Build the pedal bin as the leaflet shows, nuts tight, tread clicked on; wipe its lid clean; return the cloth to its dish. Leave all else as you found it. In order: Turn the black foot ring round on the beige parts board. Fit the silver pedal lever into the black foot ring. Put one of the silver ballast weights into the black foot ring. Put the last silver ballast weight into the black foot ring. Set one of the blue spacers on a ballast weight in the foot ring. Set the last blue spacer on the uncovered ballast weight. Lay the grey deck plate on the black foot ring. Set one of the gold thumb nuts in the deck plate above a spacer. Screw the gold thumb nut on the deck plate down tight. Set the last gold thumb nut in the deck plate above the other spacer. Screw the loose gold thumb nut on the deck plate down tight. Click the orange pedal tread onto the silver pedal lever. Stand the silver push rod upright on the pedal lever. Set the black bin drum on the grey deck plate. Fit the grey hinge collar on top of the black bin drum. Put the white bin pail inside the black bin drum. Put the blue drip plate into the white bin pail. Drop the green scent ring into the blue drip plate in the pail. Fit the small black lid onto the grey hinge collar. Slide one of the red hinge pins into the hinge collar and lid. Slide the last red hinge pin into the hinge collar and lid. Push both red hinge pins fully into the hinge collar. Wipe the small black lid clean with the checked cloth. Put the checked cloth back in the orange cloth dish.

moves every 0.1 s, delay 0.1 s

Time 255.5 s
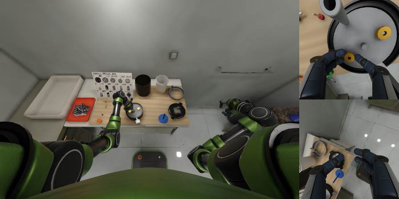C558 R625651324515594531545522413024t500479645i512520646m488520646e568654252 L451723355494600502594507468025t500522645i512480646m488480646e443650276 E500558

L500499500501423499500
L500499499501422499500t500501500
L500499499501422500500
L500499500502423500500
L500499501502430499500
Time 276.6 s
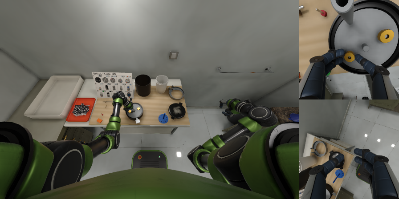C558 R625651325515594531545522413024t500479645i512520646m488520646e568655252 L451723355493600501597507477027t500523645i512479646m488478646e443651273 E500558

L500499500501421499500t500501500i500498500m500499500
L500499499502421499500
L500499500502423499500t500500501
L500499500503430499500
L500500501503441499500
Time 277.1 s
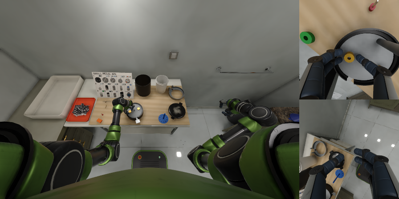C558 R625651325515594531545522413024t500479645i512520646m488520646e568654252 L450723355495600494568508573031t500525645i512477646m488477646e444654260 E500558

L500500501502460500500
L500500501502477500500
L500499500501490500500
hold
L500499499
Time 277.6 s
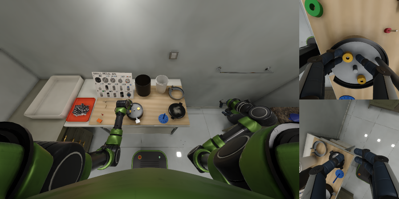C558 R625651325515594531545522413024t500479645i512520646m488520646e568654252 L451723356498600495520505598031t500525645i512476646m488477646e445655255 E500558

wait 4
L499500499
L499501498
hold
hold
hold
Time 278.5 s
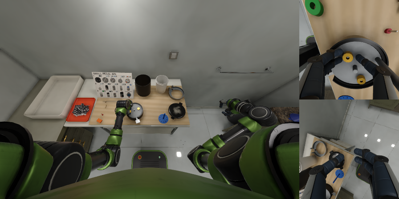C558 R625651325515594531545522413024t500479645i512520646m488520646e568654252 L451723356498600495519505598031t500525645i512476646m488477646e445655255 E500558

hold
L500500499500503500500t500495500i500504500m500504500
L501500499500507499500
L501499499499517499500t500495500m500504500
L501499499499528499500t500495500i500504500m500504500
L500499498499546500500t500495500i500504500m500504500
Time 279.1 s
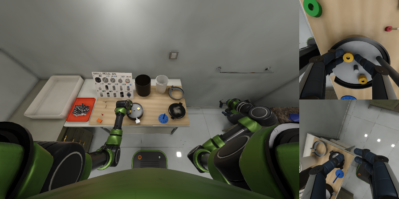C558 R625651325515594531545522413024t500479645i512520646m488520646e568654252 L451724355498600495526505597023t500520645i512480646m488480646e445655255 E500558

L500500498500561500500t500498500m500504500
L500500498500571499500t500500499i500504500m500501500
L501500498501576498500t500500499i500504500m500499500
L501500498500578498500i500504500
L500499498500579498500t500494498i500503499m500504499
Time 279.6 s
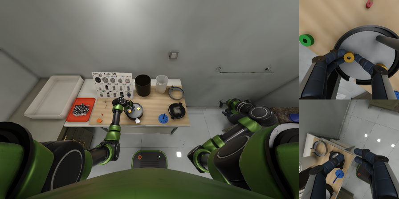C558 R624651325515594531545522413024t500479645i512520646m488520646e568654252 L451724355494600496585507552020t500520646i512484646m488483646e444654262 E500558

L500499498500579498500t500483494i500511496m500513496
L500499498499578498500t500475489i500517493m500519493
L500498498499571498500t500474487i500519491m500519492
L500498498499560499500t500472485i500521490m500520491
L499498498499541499500t500472485i500522489m500522490
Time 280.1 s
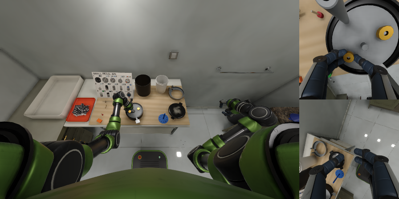C558 R624651325515594531545522413024t500479645i512520646m488520646e568654252 L451724354495600503588506452015t500517645i512486646m488485646e443650276 E500558

hold
hold
hold
L499498499500501500500
hold
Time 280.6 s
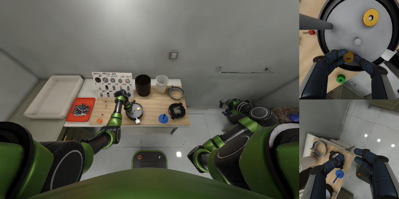C558 R625651324515594531545522413024t500479645i512520646m488520646e568654252 L451724354497600504565505425014t500517644i512486646m488485646e444648281 E500558

hold
L500496499500497500500t500479490i500517493m500517493
L500495499500493500500t500493497i500506498m500506498
L500495499500483500500t500501500i500499500m500499500
L500496499501472500500t500502500i500498500m500498500
L500496500501455500500t500502500i500497500m500497500
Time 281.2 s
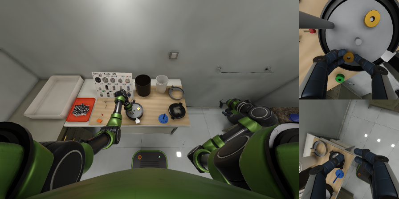C558 R625651324515594531545522413024t500479645i512520646m488520646e568654252 L451724354496600503570505429017t500519645i512485646m488484646e444648280 E500558

L500498500501440500500t500503500i500496500m500496500
L500499500500429499500t500505500i500492500m500494500
L500500500500424499500t500506500
L500499500500422499500t500503500i500496500
L500499499501421499500
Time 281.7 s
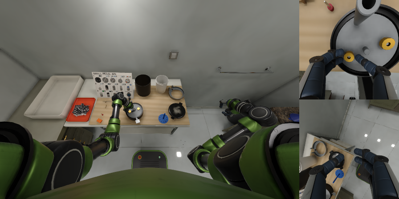C558 R625651325515594531545522413024t500479645i512520646m488520646e568655252 L451723355494600500600506497030t500524645i512478646m488478646e443652270 E500558

L500499500501421499500t500500501
L500500500501423500500
L500499501502430500500
L501499501502440500500
L501499501503459499500
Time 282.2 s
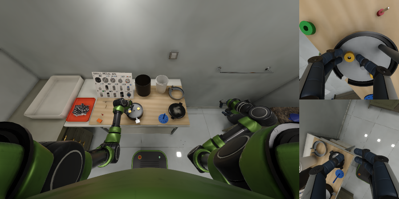C558 R625651325515594531545522413024t500479645i512520646m488520646e568654253 L450723355496600494553507585032t500525646i512476646m488476646e445655258 E500558

hold
L500500500
hold
L499500499500499500500
hold
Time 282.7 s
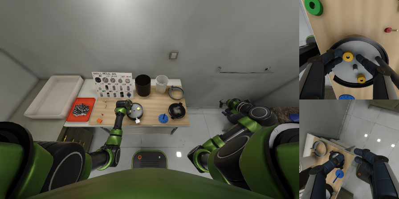C558 R625651325515594531545522413024t500479645i512520646m488520646e568654252 L451723356499600495520505598032t500525646i512476646m488476646e445655255 E500558

hold
L499500499500503500500t500496500i500504500m500504500
L499500499500507500500t500495500i500505500m500505500
L500501499499517500500t500495500
L500500499499528500500t500495500i500505500m500505500
L500500499499545500500t500495500i500505500m500505500
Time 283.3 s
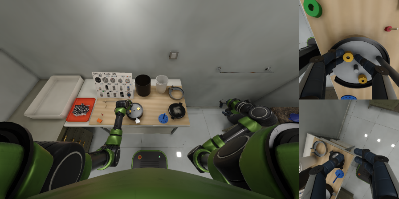C558 R625651325515594531545522413024t500479645i512520646m488520646e568654252 L451723355499600495526505596024t500521646i512480646m488480646e445655255 E500558

L500500498500560500500t500499500i500505500
L500500498500571499500t500493498i500504499m500503499
L501500499501577499500t500481491i500512495m500511495
L501500499500579498500t500470484i500520491m500519491
L500499498500579498500t500469482i500522489m500521490
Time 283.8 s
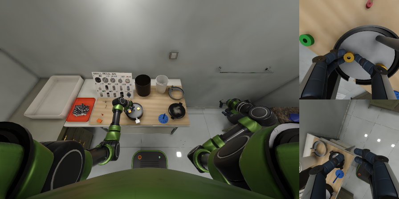C558 R624651325515594531545522413024t500479645i512520646m488520646e568654252 L451724355494600496585507552018t500519646i512484647m488484646e444654262 E500558

L499499498500579498500t500471484i500523489
L499498498499577498500m500521491
L498498498499571499500i500522490
L498498499499560499500t500472485
L498498499499541499500
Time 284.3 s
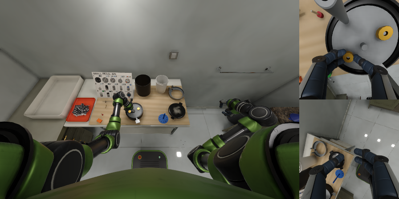C558 R624651325515594531545522413024t500479645i512520646m488520646e568654252 L451724355495600503588506453015t500517644i512484646m488485645e443650276 E500558

L499498499499523500500
L499498500499510500500
hold
hold
hold
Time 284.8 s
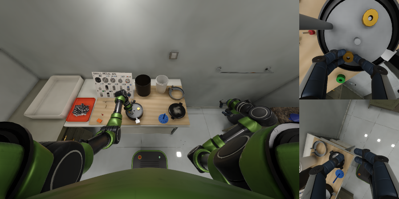C558 R625651324515594531545522413024t500479645i512520646m488520646e568654252 L451724354497600504565505424015t500517644i512484646m488485645e444648281 E500558

L499497500500497500500t500478490i500517493m500516494
L499496501501493500500t500492497i500506498m500506498
L499496501501483500500t500501500i500499500m500499500
L499496501501472500500t500502500i500498500m500498500
L499497501500454500500t500502499i500497500m500497500
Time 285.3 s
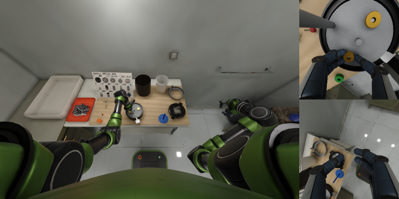C558 R625651324515594531545522413024t500479645i512520646m488520646e568654252 L451724354496600504572505431019t500520645i512483646m488484646e444648280 E500558

L500498501500439500500t500502499i500496500m500496500
L500500499500429500500
L500500499500424500500
L500499499501422499500i500497500m500498500
L500499499501422499500t500500501m500498500
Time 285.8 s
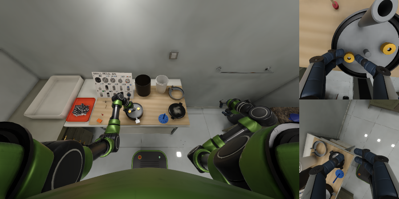C558 R625651325515594531545522413024t500479645i512520646m488520646e568654252 L451723355493600499599507508026t500523644i512479646m488479646e443652271 E500558

L500499499502422499500t500501501
L500499500502423499500m500498500
L500499501502430499500t500502500i500499500
L500499502502440499500t500501500
L500499501502459500500t500501500
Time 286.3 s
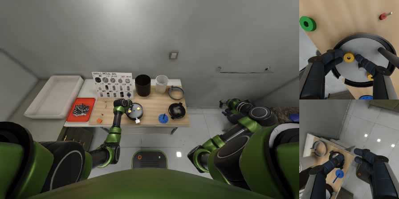C558 R625651325515594531545522413024t500479645i512520646m488520646e568655253 L450723355497600494545507589030t500524645i512477646m488477646e445655258 E500558

hold
hold
L500500499501497500500
hold
hold
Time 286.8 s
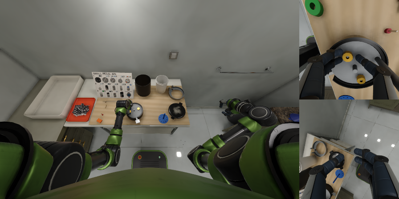C558 R625651325515594531545522413024t500479645i512520646m488520646e568654252 L451723356499600495519505598030t500524645i512477646m488477646e445655255 E500558

hold
L500500499500503500500t500497500i500504500m500503500
L500501498499507499500t500496500m500504500
L500501498499517499500i500504500
L500500498499528499500t500496500i500504500m500504500
L500500498500545500500t500496500i500504500m500504500
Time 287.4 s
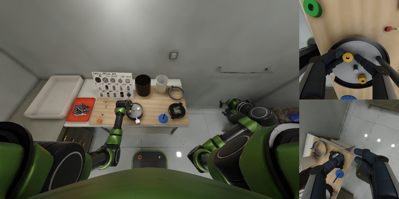C558 R625651325515594531545522413024t500479645i512520646m488520646e568654252 L451724356499600495526506596024t500521645i512480646m488480646e445655256 E500558

L500500499500560500500i500504500m500498500
L501500499500571499500t500501500i500504500
L501499499501577498500t500501500i500504500
L501499499501579498500t500494498i500504499m500505499
L500499499501579498500t500481493i500512495m500515496
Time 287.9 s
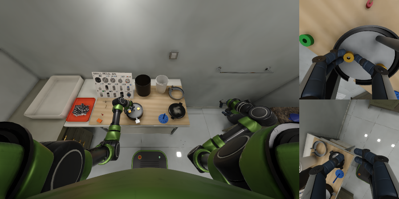C558 R625651325515594531545522413024t500479645i512520646m488520646e568654252 L451724355494600496585507552022t500520645i512484647m488479646e444654263 E500558

L500499498500579498500t500471486i500520491m500523492
L500499498499577499500t500470484i500522489m500522491
L499498498499571499500
L499498498499560499500m500522491
L498498498499541499500t500472485
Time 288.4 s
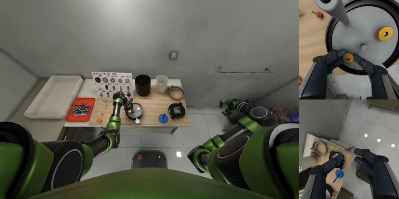C558 R624651325515594531545522413024t500479645i512520646m488520646e568654252 L451724355495600503588506453015t500517644i512486646m488483645e443650277 E500558

hold
hold
hold
hold
hold
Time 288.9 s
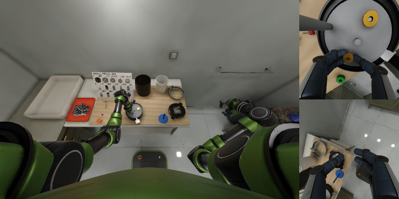C558 R625651324515594531545522413024t500479645i512520646m488520646e568654252 L451724354497600503566504425015t500517644i512485646m488483646e444648281 E500558

L498497499501498501500t500478490i500517493m500517494
L498496499501493501500t500492497i500506498m500506498
L498496499501483501500t500501500i500499500m500499500
L498497500501472501500t500502500i500498500m500498500
L499497500501458500500t500503500i500497500m500497500
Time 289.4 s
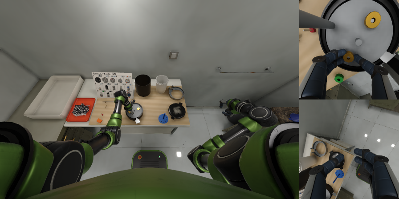C558 R625651324515594531545522413024t500479645i512520646m488520646e568654252 L451724354496600503572505431019t500519645i512484646m488482646e444648280 E500558

L499498500501447500500t500503500i500496500m500497500
L500499500500443499500
L500500500500446499500
L500500500500461499500
hold
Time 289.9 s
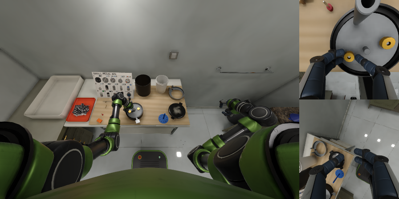C558 R625651325515594531545522413024t500479645i512520646m488520646e568655252 L451723355494600500599506491026t500523645i512480646m488479646e443651272 E500558

Li500497500m500499500
L500500499501497500500t500501500m500498500
Lt500502500i500497500
hold
hold
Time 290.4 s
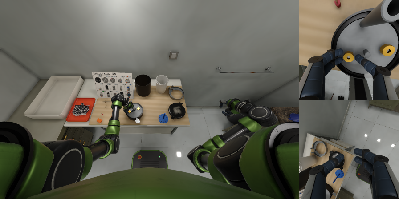C558 R625651325515594531545522413024t500479645i512520646m488520646e568654252 L451723355495600500600505505030t500524645i512477646m488477646e443652269 E500558

L500500499t500497500i500504500m500503500
L501500499m500504500
Li500504500
Lt500496500i500504500m500504500
Li500504500m500504500
Lt500497500i500504500m500499500
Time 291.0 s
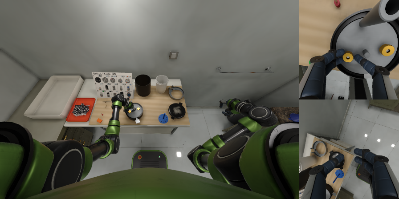C558 R625651325515594531545522413024t500479645i512520646m488520646e568654252 L451724355494600500600505504023t500521645i512481646m488480646e443652269 E500558

Lt500497501i500505500m500499500
Lt500501501i500501500m500501500
Lt500490496i500509497m500510497
Lt500481491i500516493m500518494
Lt500483492i500515494m500515495
Lt500481491i500516493m500517494
Lt500480490i500517492m500518493
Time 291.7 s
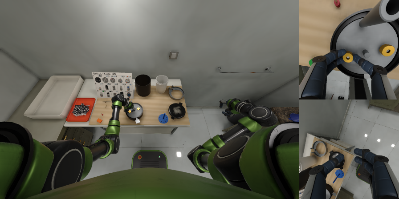C558 R625651325515594531545522413024t500479645i512520646m488520646e568654252 L451724355494600500600506505016t500516644i512485646m488482646e443652269 E500558

Lt500478488i500520491m500520492
Lt500475486i500522490m500522490
Lt500474486m500523490
hold
L500498499
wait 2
L500498498500505499500
L500498498500510499500
L500498498499515499500
L500498498499518500500
L500498498500519500500
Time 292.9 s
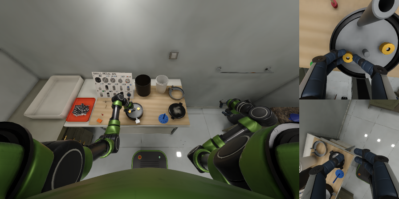C558 R625651324515594531545522413024t500479645i512520646m488520646e568654252 L452724355495600500600505497015t500516644i512485646m488482646e443652270 E500558

L500498497500520500500
L500498497500520499500
L499498498500520499500
L499498498500520499500t500475487i500523489m500523490
L499498498500520500500
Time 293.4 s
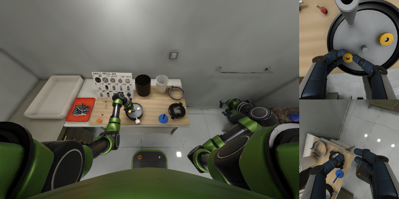C558 R625651324515594531545522413024t500479645i512520646m488520646e568654252 L452724354495600501596505472015t500516644i512484646m488482646e443651273 E500558

L499498498500520500500
L499498498500520500500
L499498498500520500500
L499498498500520500500
L499498498499521500500
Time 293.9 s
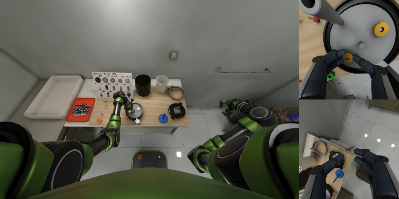C558 R625651324515594531545522413024t500479645i512520646m488520646e568654252 L451724354496600503585505448015t500516644i512485646m488482646e443649277 E500558

L499498498499521500500
L499498498499516499500
hold
hold
L499498499500502500500
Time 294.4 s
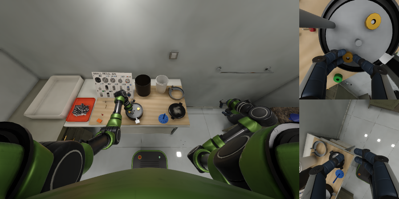C558 R625651324515594531545522413024t500479645i512520646m488520646e568654252 L451724354497600503571505430015t500516644i512485646m488482646e444648280 E500558

hold
hold
L499497498501498500500t500481491i500518492m500518493
L499497498501494500500t500493497i500506498m500506498
L499497499501484500500t500501500i500499500m500499500
L500497499500474500500t500502500i500498500m500498500
